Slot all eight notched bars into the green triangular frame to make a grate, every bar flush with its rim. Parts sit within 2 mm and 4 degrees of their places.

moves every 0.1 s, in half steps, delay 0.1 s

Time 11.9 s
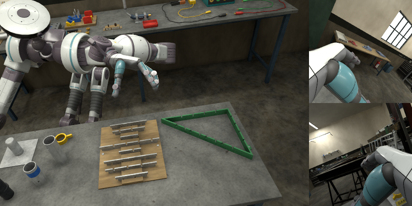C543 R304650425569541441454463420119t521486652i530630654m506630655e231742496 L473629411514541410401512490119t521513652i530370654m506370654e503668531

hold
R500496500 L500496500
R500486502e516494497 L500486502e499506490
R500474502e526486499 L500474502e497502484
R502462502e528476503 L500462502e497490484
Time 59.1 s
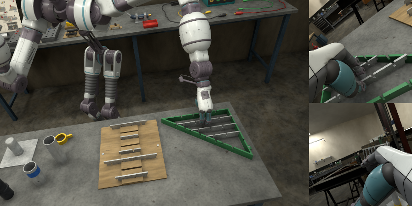C543 R315602451562541433444463426119t521486652i530630654m506630655e270699533 L543716446503600495487505599000t521453653i534433654m509433655e523579551

hold
Lt501484494i498508497
L500502500t501492498i499504499m500504498
Lt500501500i501500500m500500501
Li500499500m500499500
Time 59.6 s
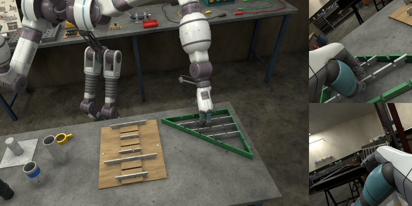C543 R314602451562541433444463426119t521486652i530630654m506630655e270699533 L543716446503600495487506599000t521454653i534433655m509433655e523580550

hold
Lt500500499i499499499m500499499
Lt500501500i500498500m500498500
Lt500504500i500495500m500495500
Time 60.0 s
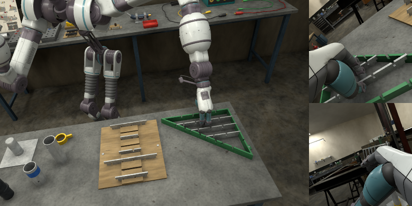C543 R315602451562541433444463426119t521486652i530630654m506630655e270699533 L543716446503600495487505599004t521456653i533432654m509431655e523580550

Lt500505500
Lt500503500m500496500
Lt501500500i500498500
L500492500t500499500
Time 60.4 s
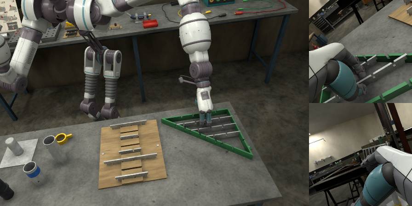C543 R315602451562541433444463426119t521486652i530630654m506630655e270699533 L543716446503600495487505599013t521460653i534427654m509426655e523580550

L500482500
L496470500500504500500
L490466497500510500500
L482468493500518500500
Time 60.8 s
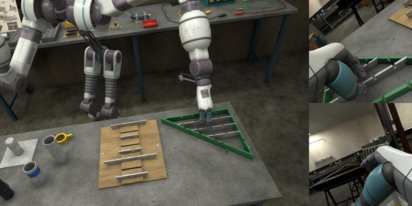C543 R315602451562541433444463426119t521486652i530630654m506630655e270699533 L542712446503600495489505599013t521459653i534426654m509426655e523578552

L473478489500526500500
L467486486500534502500
L463490484500536502500
L461490482500538502500e522568533
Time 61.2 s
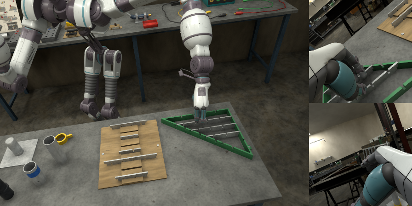C543 R314602451562541433445463426119t521486652i530630654m506630655e270699533 L537707443502600494509506599013t521459653i534426654m509426655e526584561

L461490482500540502500e517560517
L459492482500540502500e514558507
L459492482500540502500e510550497
L461496484500540500500e507546488
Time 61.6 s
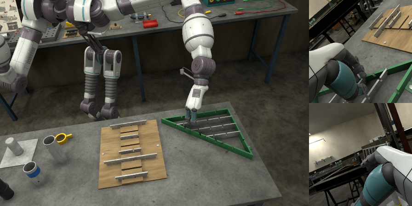C543 R314602451562541433445463426119t521486652i530630654m506630655e270699533 L528705440500600493536506593013t521459653i534426654m509425655e530597565

L461494482500540500500
L461494482500540502500
L461496484502540502500
L459496482502540502500
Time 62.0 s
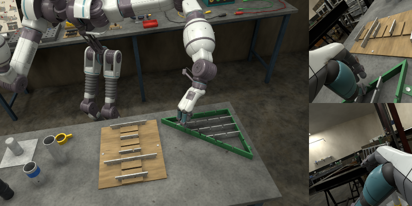C543 R315602451562541433444463426119t521486652i530630654m506630655e270699533 L520704436498600493562506579013t521459653i534426654m509425655e531606562

L459496480502540500500
L459496482500540500500
L459498482500540502500
L461498482502538502500
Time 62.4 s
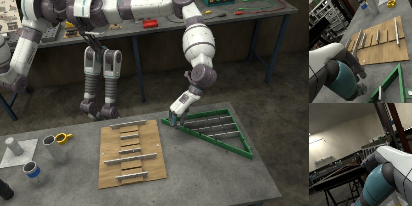C543 R314602451562541433444463426119t521486652i530630654m506630655e270699533 L512703433496600494581506558013t521459653i534426654m509425655e531611554

L461498482502538500500
L459498482502540500500
L459498482500540500500
L459498482500540500500
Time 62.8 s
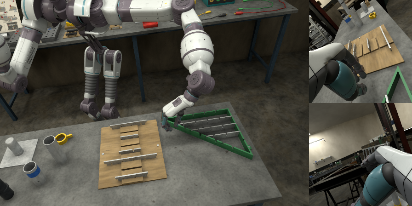C543 R315602451562541433444463426119t521486652i530630654m506630655e270699533 L503702429494600496594507532013t521459653i534426654m509425655e529615543

L461498482502540500500
L459498482502540500500
L459498480502540500500
L459500480502540500500
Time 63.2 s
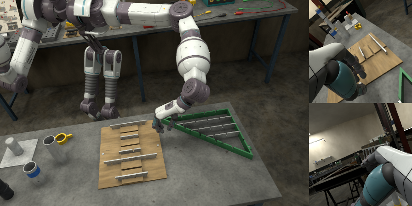C543 R315602451562541433444463426119t521486652i530630654m506630655e270699533 L495702426493600498600507504013t521459653i534426654m509425655e526619532

L459500482502540500500
L459500482502540500500
L459500482502540500500
L459500482500540500500
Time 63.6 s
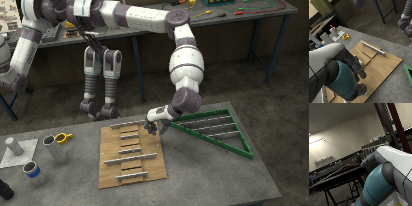C543 R315602451562541433444463426119t521486652i530630654m506630655e270699533 L487702422493600500597507476013t521459653i534426654m509425655e521623520

L459500482500540500500
L459500482502540500500
L459502482502540498500
L459502482502540498500
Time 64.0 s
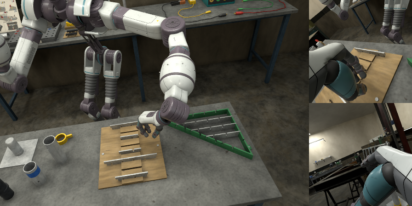C543 R315602451562541433444463426119t521486652i530630654m506630655e270699533 L478702419493600503586508449013t521459653i534426654m509425655e514627508

L457502482500538500500
L457502482500538500500e461508450
L459502482502540498500e457504450
L459502482502540498500
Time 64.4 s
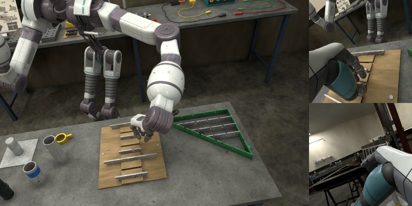C543 R315602451562542433444463426119t521486652i530630654m506630655e270699533 L470702415494600504568507427013t521459653i534426654m509425655e506630498

L457504482500540500500
L459508482500540500500
L459508482500540498500
L461508484502538498500
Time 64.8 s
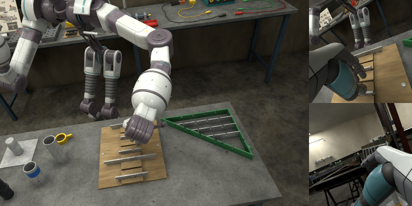C543 R315602451562541433444463426119t521486652i530630654m506630655e270699532 L462703411495600506545508411013t521459653i534426654m509425655e498632488

L461508484502536498500
L467510486500532498500
L471510489500528500500
L480512493500522500500
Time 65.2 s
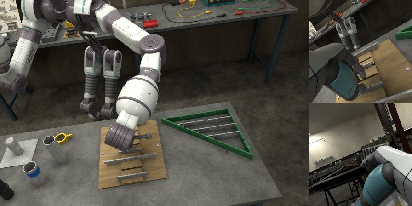C543 R314602451562541433444463426119t521486652i530630654m506630655e270699532 L454705408498600507521508403013t521459653i534426654m509425655e489634480

L486514495500514500500e481498485
L492514496500508498500
hold
hold
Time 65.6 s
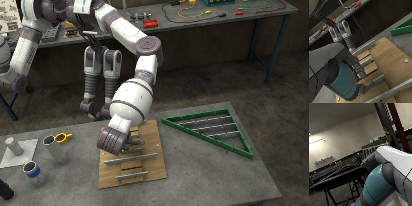C543 R315602451562541433444463426119t521486652i530630654m506630655e270699533 L452708407499600508512508401013t521459653i534426654m509425655e485634477

hold
hold
L500506496
L498514494
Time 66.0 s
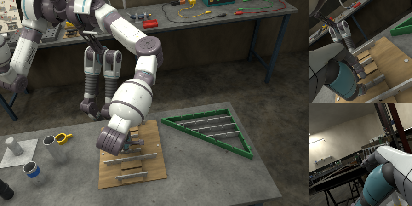C543 R315602451562541433444463426119t521486652i530630654m506630655e270699533 L452708407499600508512508401013t521459653i534426654m509425655e485634477

L498520496
L500520498
L502518500
L500518500
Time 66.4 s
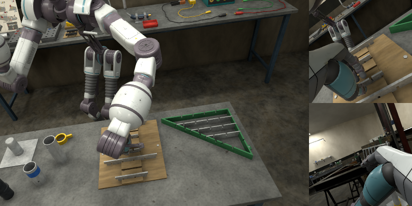C543 R314602451562541433444463426119t521486652i530630654m506630655e270699533 L451712406499600508512508401013t521459653i534426654m509425655e483635476

L500514500
L500510500
hold
hold
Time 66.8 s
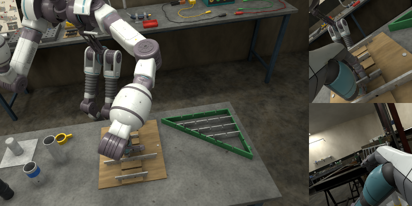C543 R315602451562541433444463426119t521486652i530630654m506630655e270699533 L452714406499600508512508401013t521459653i534426654m509425655e483637476

hold
Lt500497500i500503500m500504499
Lt500496500i500504500m500506499
L500500502t500496500i500504500
Lt500496500i500504500m500504500
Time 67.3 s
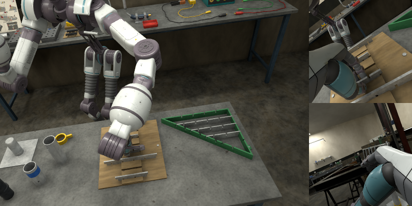C543 R315602451562541433444463426119t521486652i530630654m506630655e270699533 L452714406499600508512508401006t521456653i534429654m509430654e483637476

Lt500496500i500504500m500504500
Lt500501500i500505500m500499500
Lt500497499i500501499m500501499
Lt501490497i499503498m500504498
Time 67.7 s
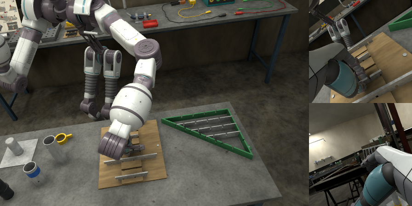C543 R315602451562541433444463426119t521486652i530630654m506630655e270699533 L452714407499600508512508401003t521455653i534432655m509431654e483637476

Lt502483494i498505497m500507497
Lt502483494i498507497m499508496
Li498508497
hold
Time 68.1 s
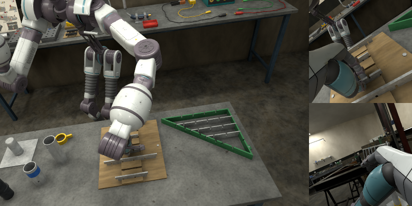C543 R315602451562541433444463426119t521486652i530630654m506630655e270699533 L452714407499600508512508401000t521452652i533432654m509432654e483637476

hold
L500488500
L500476500
L508466500498494500500
L518464501500488500500
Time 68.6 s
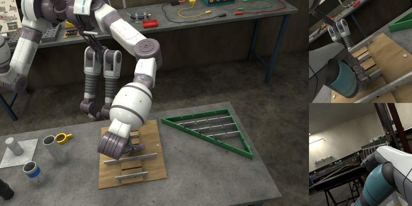C543 R315602451562541433444463426119t521486652i530630654m506630655e270699533 L452712407499600508512508401000t521452652i533432654m509432654e484636477

L532468502500478500500
L542476504500470500500
L552484503500464500500
L554486503500462502500e533488526
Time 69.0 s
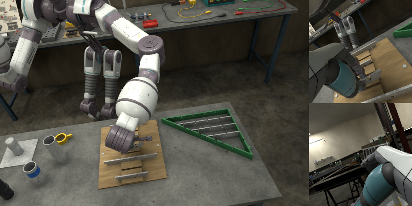C543 R314602451562541433444463426119t521486652i530630654m506630655e270699533 L457706407498600507526507404000t521452652i533432654m509432654e488634480

L556488503500460502500
L556488503500460500500
L556490503500460500500
L556490505500460500500
